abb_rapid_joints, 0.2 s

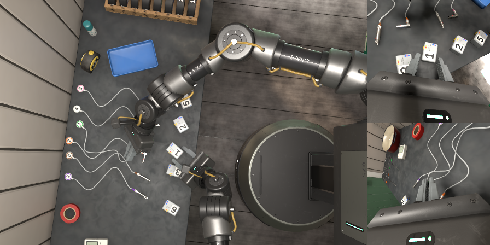R joints 80 23 -102 63 -22 15 -63, 729 -80 72, 37 68 -63, 46 -73 -51, 5. L joints 75 8 -105 94 -32 -44 -66, 564 -84 21, 55 -45 -71, -63 -77 0, 43. Torso joints 766. Base. Camera 557 -89 1372, 0 -8 -100, -100 -2 0
T_ROB_R: MoveAbsJ [79.7,23.2,-102.3,63.2,-22.4,15.0,-63.0], vmax, fine, tool0;
T_ROB_R: g_MoveTo 5.1;
T_ROB_L: MoveAbsJ [74.8,8.1,-105.1,94.2,-31.6,-43.6,-66.2], vmax, fine, tool0;
T_ROB_L: g_MoveTo 42.7;
Set_torso [766.3];
Set_base [0.0,0.0,0.0];

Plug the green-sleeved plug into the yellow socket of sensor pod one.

T_ROB_R: g_MoveTo 0.0;
T_ROB_L: MoveAbsJ [74.6,8.0,-105.3,93.7,-30.9,-43.5,-66.8], vmax, fine, tool0;
